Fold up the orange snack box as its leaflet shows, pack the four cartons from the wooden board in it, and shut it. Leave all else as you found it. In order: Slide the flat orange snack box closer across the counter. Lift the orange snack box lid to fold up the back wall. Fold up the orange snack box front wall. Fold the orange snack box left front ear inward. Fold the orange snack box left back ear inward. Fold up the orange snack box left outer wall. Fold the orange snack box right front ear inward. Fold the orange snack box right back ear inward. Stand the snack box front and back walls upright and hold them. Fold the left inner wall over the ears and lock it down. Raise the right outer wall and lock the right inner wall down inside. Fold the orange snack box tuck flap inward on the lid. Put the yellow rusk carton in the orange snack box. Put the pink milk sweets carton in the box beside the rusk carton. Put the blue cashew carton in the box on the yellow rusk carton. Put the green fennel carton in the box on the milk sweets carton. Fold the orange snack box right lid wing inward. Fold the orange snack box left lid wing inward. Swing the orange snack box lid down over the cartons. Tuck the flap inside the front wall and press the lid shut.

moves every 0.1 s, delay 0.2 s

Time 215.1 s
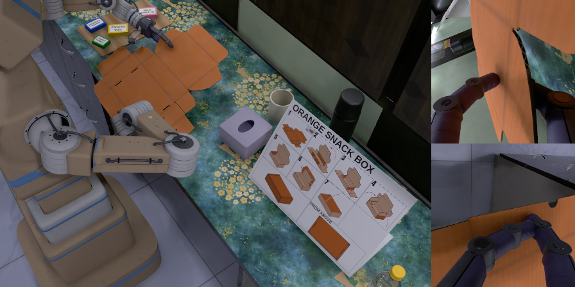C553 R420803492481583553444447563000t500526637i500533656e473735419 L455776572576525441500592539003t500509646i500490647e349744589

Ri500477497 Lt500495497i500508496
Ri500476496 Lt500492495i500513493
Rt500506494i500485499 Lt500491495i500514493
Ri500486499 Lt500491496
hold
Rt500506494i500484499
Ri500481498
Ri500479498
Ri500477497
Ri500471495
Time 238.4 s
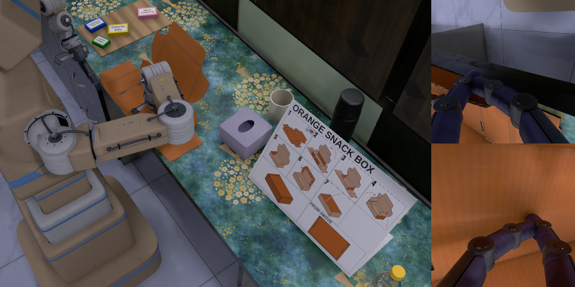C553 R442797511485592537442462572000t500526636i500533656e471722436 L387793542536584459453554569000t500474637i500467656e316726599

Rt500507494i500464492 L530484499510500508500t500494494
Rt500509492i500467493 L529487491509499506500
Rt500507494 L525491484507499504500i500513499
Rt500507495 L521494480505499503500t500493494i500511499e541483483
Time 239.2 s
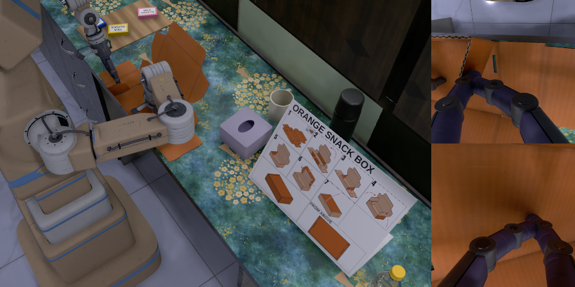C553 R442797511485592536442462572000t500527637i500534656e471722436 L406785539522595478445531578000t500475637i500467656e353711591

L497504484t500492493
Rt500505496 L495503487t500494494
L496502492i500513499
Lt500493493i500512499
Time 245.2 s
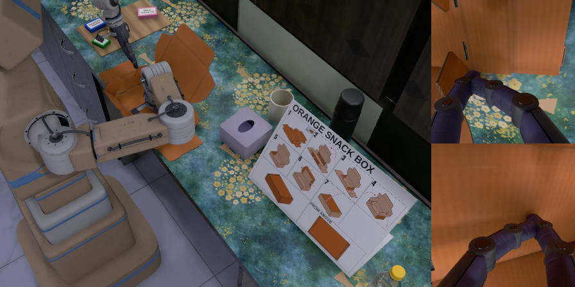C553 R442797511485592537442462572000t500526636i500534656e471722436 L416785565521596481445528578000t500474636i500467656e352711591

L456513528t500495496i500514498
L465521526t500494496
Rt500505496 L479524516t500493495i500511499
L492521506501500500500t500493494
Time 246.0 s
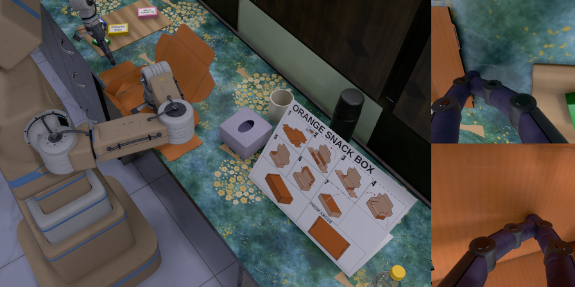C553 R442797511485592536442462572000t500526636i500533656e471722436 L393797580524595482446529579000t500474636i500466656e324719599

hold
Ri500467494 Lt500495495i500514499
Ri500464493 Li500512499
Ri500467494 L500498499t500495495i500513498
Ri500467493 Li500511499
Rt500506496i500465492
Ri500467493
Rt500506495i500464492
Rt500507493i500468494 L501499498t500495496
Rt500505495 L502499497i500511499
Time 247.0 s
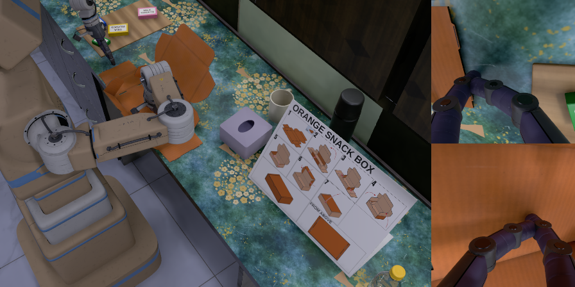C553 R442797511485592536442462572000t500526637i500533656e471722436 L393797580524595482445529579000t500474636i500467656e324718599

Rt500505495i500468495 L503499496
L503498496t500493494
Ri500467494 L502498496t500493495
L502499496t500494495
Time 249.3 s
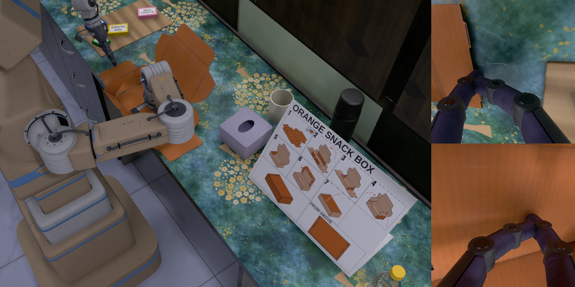C553 R442797511485592536442462572000t500526637i500533656e471722436 L395795577523595481446529579000t500476638i500470657e327718599

L503488494i500510500
Ri500467494 L504487492t500492492i500508501
Ri500468494 L505486491t500491491i500509501
Rt500506495 L506486490t500489490i500509500
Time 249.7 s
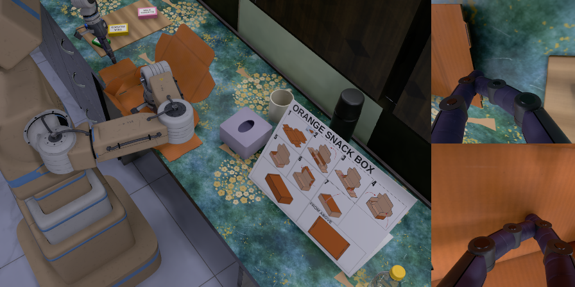C553 R442797511485592536442462572000t500526637i500533656e471722436 L395792577524595481446529579000t500477638i500471657e327716599

L507486489t500487489
Ri500468495 L508488488t500488489i500511499e508490499
Rt500505494 L509489486i500514499e510488498
L509491486t500487488i500517498e511490497
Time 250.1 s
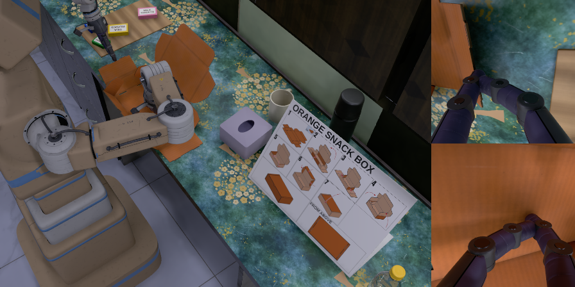C553 R442797511485592536442462572000t500526637i500533656e471722436 L397786574524595481446529579000t500480639i500472658e330713598

L507493489499500499500t500487489i500519498
Rt500506495i500467494 L498497502496501497500i500522497
Ri500465493 L488502516492501494500t500485487i500517498
Rt500508494 L481516525489501492500t500489491i500508500
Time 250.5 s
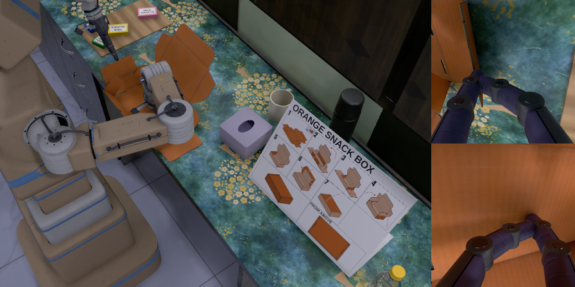C553 R442797511485592537442462572000t500525636i500533657e471722436 L400782570524595480446530579000t500480639i500471658e332710597

Ri500467494 L481527525489501492500t500488491i500506500
Ri500465493 L488520516493501494500t500490492i500507499
Rt500510492i500468494 L496506505t500489491i500506500
Rt500506495i500467493 Lt500489491i500517498
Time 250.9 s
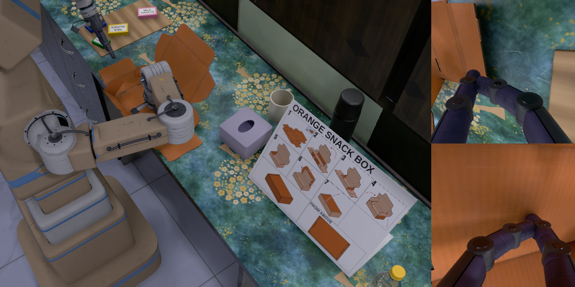C553 R442797511485592536442462572000t500525637i500533657e471722436 L394788578533588467451546574000t500478638i500465658e318717599

Rt500506495i500465492 Lt500491493i500517498
Rt500507494i500467493 L501502498t500489492i500517497
Rt500505496i500467493 L504515493499500500500t500490493
L508525487497500498500t500490492i500514497
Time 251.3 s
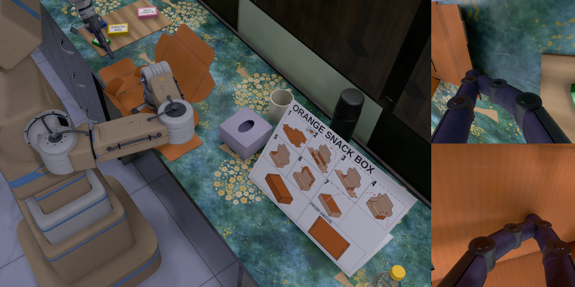C553 R442797511485592536442462572000t500526637i500533656e471722436 L393790580535587465453549573000t500479639i500467658e316718599

Ri500467494 L513521481493501495500t500493494i500518497
Rt500505495 L516511477491501493500t500493494i500517497
L517504476493501494500t500492493i500513499
Ri500468495 L514499478t500493493i500513500
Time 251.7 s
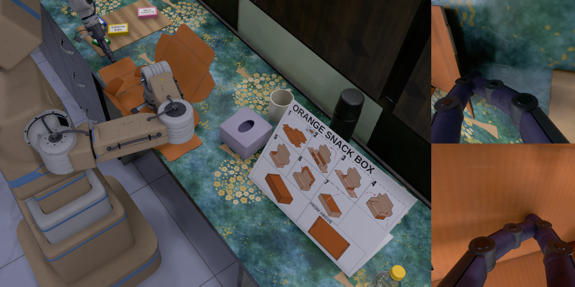C553 R442797511485592536442462572000t500526637i500533656e471722436 L397798575537584460455554571000t500475637i500469656e318723599

Rt500505495 L509495485
L504490493t500493493i500518498
Rt500506495i500464493 L502487496i500519498
Ri500467494 L503486496i500514499
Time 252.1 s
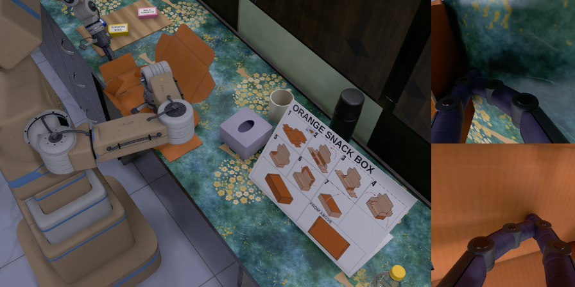C553 R442797511485592536442462572000t500525637i500533656e471722436 L402799567541579455458560568000t500475637i500467657e321726599

L505485493t500493494
Rt500507494i500465493 L507484489t500493493i500516499
Ri500468494 L509487486t500491492i500513499
Rt500507495i500467493 L511490484t500491492i500514499
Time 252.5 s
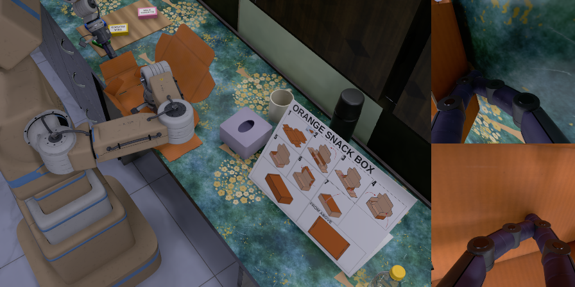C553 R442797511485592536442462572000t500525637i500533657e471722436 L404794566541579455458560568000t500476637i500468657e321724599

Rt500506495i500465492 L513493481t500490491i500512500
Rt500506496i500468493 L514495479t500492492i500514499
Rt500506495i500467493 L513498479i500513499
Ri500468494 L512499482t500490492i500512499
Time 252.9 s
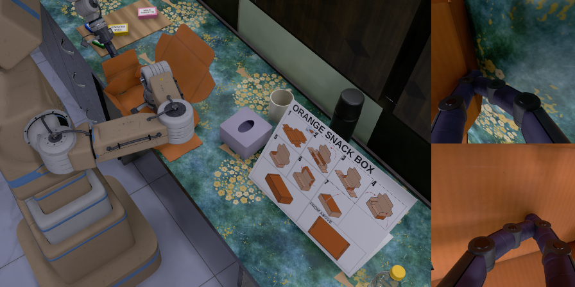C553 R442797511485592536442462572000t500525637i500533656e471722436 L408790560541579455458560568000t500476638i500469657e326723599

L507500489t500492493i500512499
Rt500505495 L500499499t500491493i500513498
Ri500467495 L486498517t500490492i500513498
Rt500505494 L475496532t500492494i500512498e473492504
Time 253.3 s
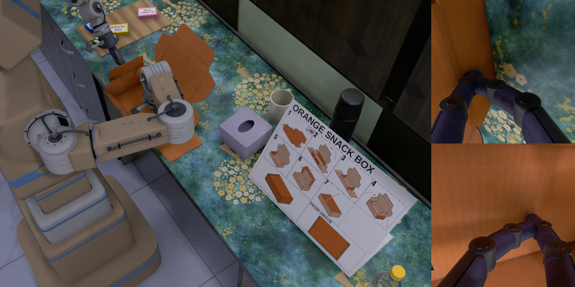C553 R442797511485592536442462572000t500526637i500533656e471722436 L413789553541579455458560568000t500477638i500469657e331724598

Ri500464493 L471491539501499501500t500493494i500515498
Rt500506495i500465493 L473484538502499502500t500492492i500513499
Ri500468494 L475472534505500504500i500517498
Rt500509493i500466493 L479466526506500505500t500490490i500514500
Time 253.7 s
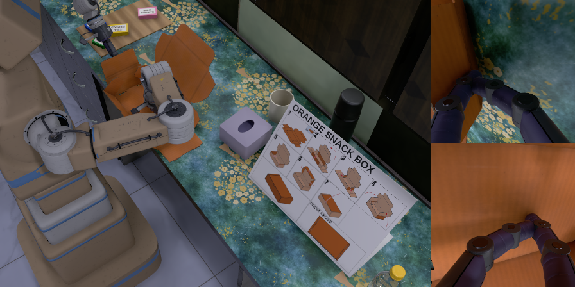C553 R442797511485592536442462572000t500525637i500532657e471722436 L403787566541580456457559568000t500475637i500468656e319720599

Rt500510491i500468494 L488475514t500492493i500513500
Rt500507494i500466493 L497490504502500502500t500492493i500514499
Ri500467493 Lt500492494
Rt500508494i500465492 L500499499t500493494i500515498
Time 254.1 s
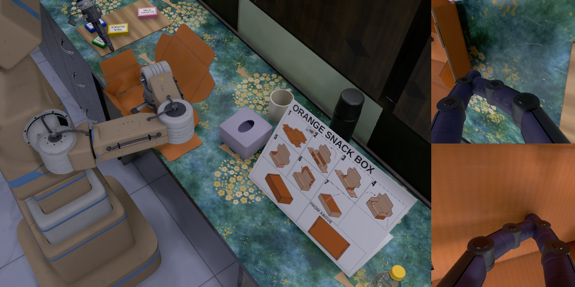C553 R442797511485592537442462572000t500525637i500533657e471722436 L396777576538584460455554571000t500475637i500467657e315715599

Rt500510492 Lt500492493i500515498
Rt500506495i500468493 Lt500493494i500514498
R500502496t500506495 L504487493502500501500t500492494
R500492496i500467494 L510469485505499503500t500492493
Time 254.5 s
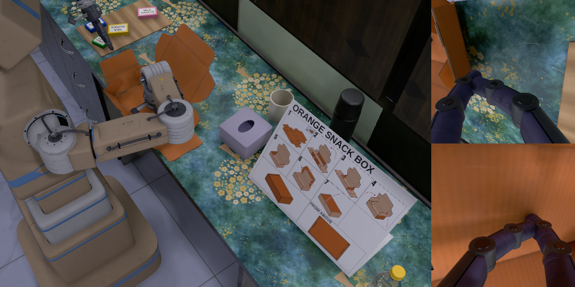C553 R442797511485592536442462572000t500526637i500533656e471722436 L396777576537584461454553571000t500475637i500468656e316715599

R501476492498500499500t500506494 L518464473506499504500
R503458486500500500500i500483499 L524473463506499504500t500495495i500514499e540476494
R504455475502500502500i500487500 L528485457505500503500t500495495i500514500
R504461463503500503500t500508492i500488500 L531494455504500502500t500495494
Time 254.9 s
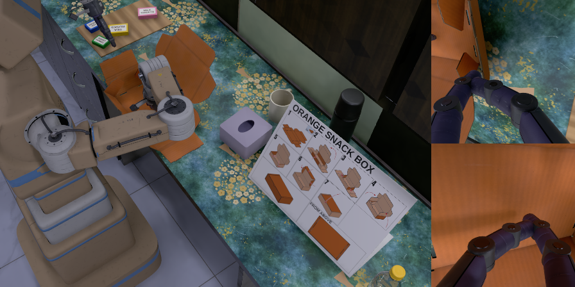C553 R443791509486593535442464573000t500524638i500530656e471719436 L402767569534588467451546574000t500474636i500467656e322709598

R502473454503499504500t500508493i500487499 L531501455502500501500t500492493i500515499
R501483448503499505500i500485498 L530506455502500501500t500492493i500514499
R499491446502499505500 L528513458t500493494i500515498
R498496444503499505500t500506494i500485498e494506433 L527521459502500500500i500514498
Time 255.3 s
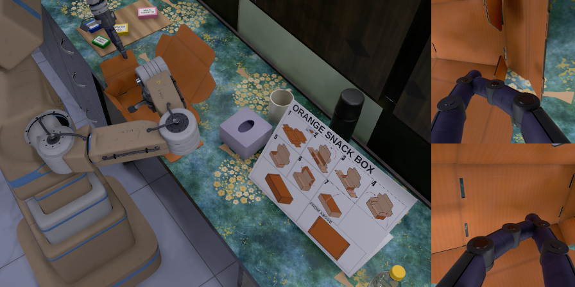C553 R444777494482591539444459571000t500525637i500533657e475712420 L414765551531591472450541576000t500475637i500468657e342703594

R495503445503499505500t500507494i500484498e489509432 L525529464t500491493i500516498
R492511447503499505500i500487499 L521535468501499500500t500492494i500516497
R491524458502499505500t500508493 L517541474t500492493i500514499
R491539473502499503500t500506495 L514546479501500500500t500494494i500513499
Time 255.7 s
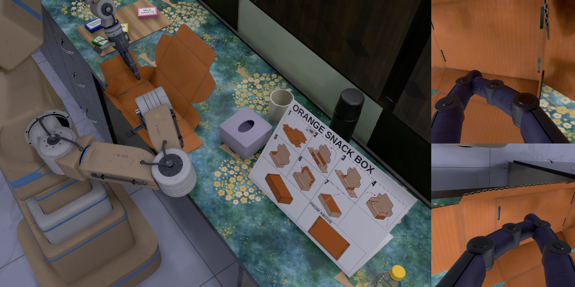C553 R443776471476587543446452569000t500525637i500532656e472714392 L426775535530592474449538577000t500475637i500468656e361706586

R494543488t500507494 L510540487t500494494e517523487
R498538496 L505531493t500495495i500515499e510518492
R500525500500501500500t500508493i500484497 L501517497t500492493i500514499e505511496
Rt500506495i500486498 L499507499e501505499
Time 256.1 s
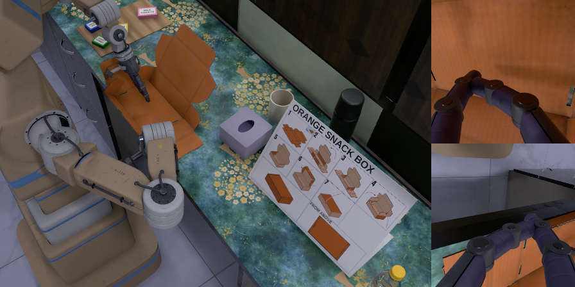C553 R441794461472585544447448567000t500525637i500532656e466724377 L432794526529592475449537578000t500475637i500468656e372718578

Rt500508493i500487499 Lt500494495
R499499500t500507494 Lt500492494i500518497
Rt500506494 Lt500493494i500514498
Rt500506495 Lt500492493i500513499
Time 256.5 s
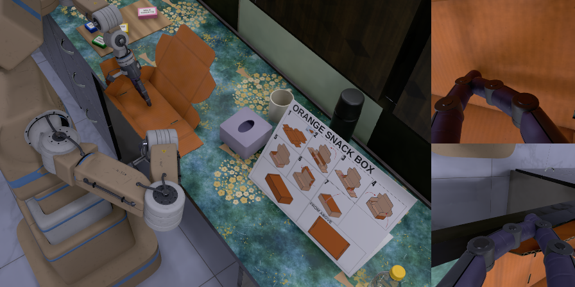C553 R441797461473585545448448568000t500526636i500533656e466726377 L432796526529592475449537578000t500475637i500468656e372719578

Rt500507494 L498499501t500494495
R498497501 L497499502t500493494
R497496501
Rt500506495
Li500515499
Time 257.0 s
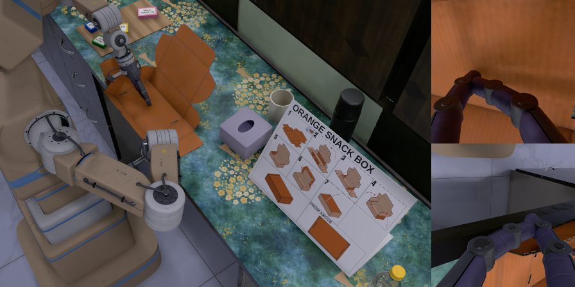C553 R441796461473585545448448568000t500526637i500533656e466725377 L432796526529592475449537578000t500474637i500467656e372719578

Rt500507494i500486498 Lt500495495
Rt500507495 Lt500493494i500515498
R499499500t500506495 L499502501t500493495i500514498
Ri500487499 L499505501t500493494i500514499
Rt500505495 L498506500t500493493
L498506500t500495495
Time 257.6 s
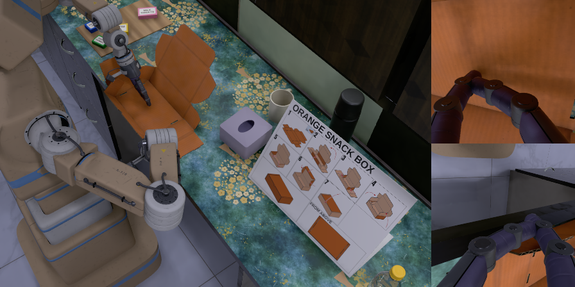C553 R441796461473585545448448568000t500526637i500533656e466725377 L432797526529592475449537578000t500474637i500467656e372720578

Rt500505495i500486500 L498507500i500516499
L498507500i500523497
hold
Ri500486499 Li500525497
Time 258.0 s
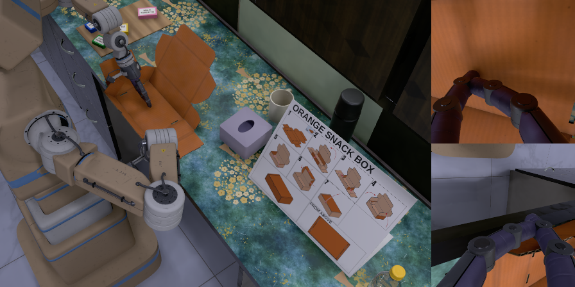C553 R441796461473585545448448568000t500526637i500533656e466725377 L432798526530592474449539577000t500474636i500465656e371721579

Ri500484498 L498507500t500495496i500527496
Rt500508494i500486498 Li500529495
Ri500484498 Li500532494
R502498501502499501500t500508493i500487499 L498508500i500534494
R506496501503498502500 L497509501i500536493
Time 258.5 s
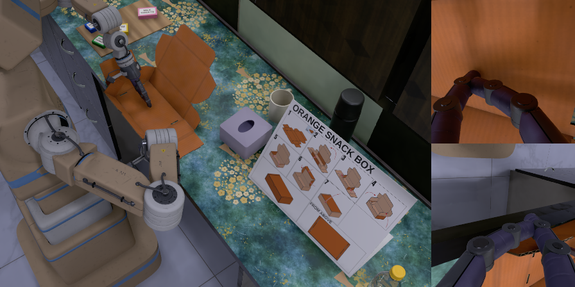C553 R441796461473585545448448568000t500525637i500532656e466726377 L432798526531591473450540577000t500474637i500467656e371721579

R513490504500499500500t500505494 L497509501t500495495i500536493
R519484509496500497500t500505495 Li500535494
R519480517491501494500i500483498 Lt500494494i500534494
R515479523489501492500t500508494i500486499 Lt500494494i500536493
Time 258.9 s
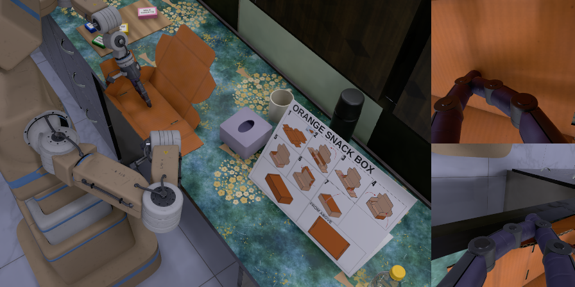C553 R445794462472585545447447566000t500525637i500533656e467724379 L432798526531591473450540577000t500475637i500468656e370721579

R508481527490501492500t500508494i500487499 Li500532494
R502483529491501493500t500507494e514480554
R493488529494500495500e508479548 Lt500492493i500535493
R487493526496500496500t500508492e502480543 Li500532494
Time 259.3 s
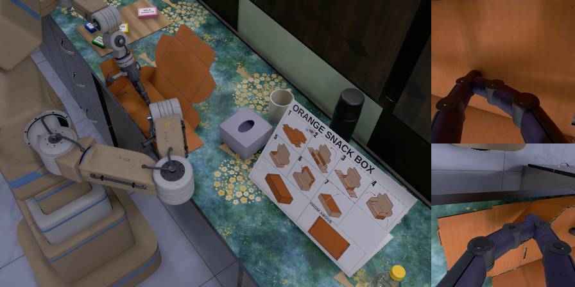C553 R451787470480592535444460573000t500525637i500532656e473719394 L432798526531591472450541577000t500475637i500468657e370721580

R484498521497500497500t500510490e502488535 Lt500493495
R482500517t500507493e501496528 L497508501i500535493
R481503511t500506494i500486499e501501519 Lt500492494i500532493
R481505506
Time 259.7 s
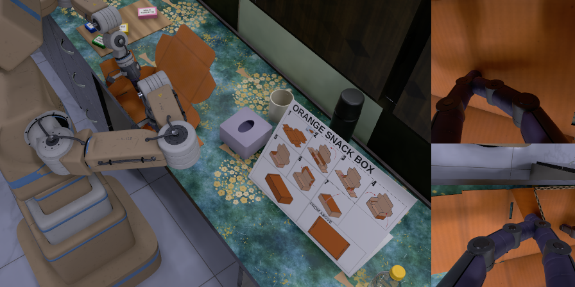C553 R446785481486595527442470575000t500526636i500532656e475711414 L432798526531591472450541577000t500475637i500468657e370721579

R484505502t500507494 Lt500494494i500535493
R486504500t500508494 Lt500493493i500533494
R491503500t500506495 Li500532495
Rt500507495i500486498 Li500536493
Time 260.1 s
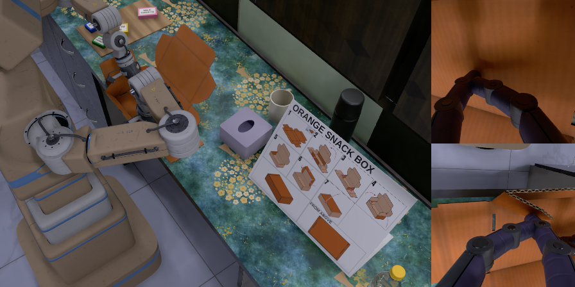C553 R440787484486595527442470576000t500525637i500532656e475712419 L432798526531591472450541577000t500474637i500467656e370721579

R499499500t500508494i500487498 L498508500t500493494i500533494
Rt500507494i500487499 L498509500t500494494i500536493
Rt500509491 Li500533494
R501498499t500506494 Lt500492494
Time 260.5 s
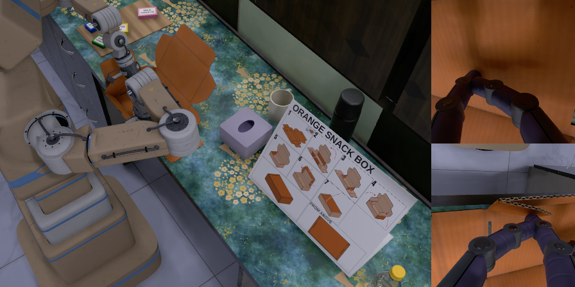C553 R438787484486595527442469575000t500526637i500533656e475713420 L432798526531591472450540577000t500475637i500467657e370721579

R509495498 Lt500492494i500535492
R519491497 Lt500493495i500532493
R524491491t500507494 Li500533493
R524493484 Lt500493494i500532494
R520497478t500505496i500486498 Lt500494494
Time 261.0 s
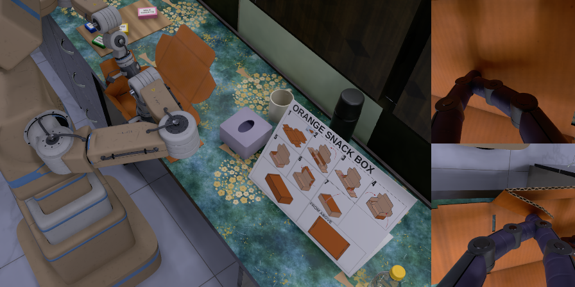C553 R443785483486595528442469575000t500526636i500533656e475712415 L432798526531591472450541577000t500474637i500467656e370722579

R517500475500501500500t500506495 Lt500493494
R523500485498507499500t500507495e498497484
R534499498495514497500t500507494e498487504 Lt500493493i500532495
R541498506494519497500t500505495i500486499e498482514
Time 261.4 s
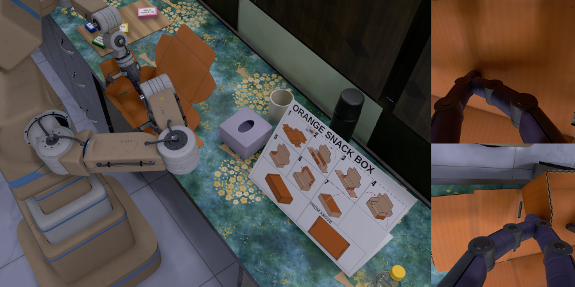C553 R451785475486595528442469576000t500526637i500532656e475712405 L432798526531591472450541577000t500474637i500467656e370722579

R542499507494520497500e499484515
R543500504496521497500i500486500e499490512 Li500533495
R543503503498522498500 Li500535493
R542507506499521499500 Lt500492493i500533494
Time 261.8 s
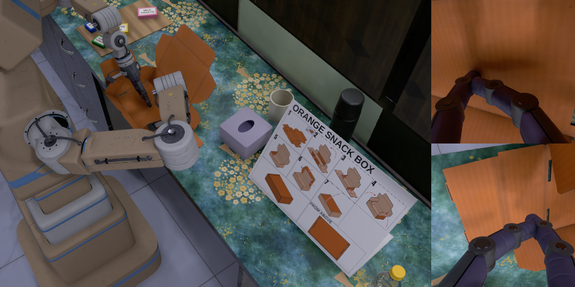C553 R467785476494597523461477589000t500526636i500533656e474707407 L432798526531591472450541577000t500475637i500467657e370722580

R538510511499516499500i500486499 Lt500494495i500534493
R529512522i500484498 Lt500493494i500532494
R518514532500499499500t500506495i500486498 Li500534493
R500513537501491499500t500508494 L497509501t500492494i500532493
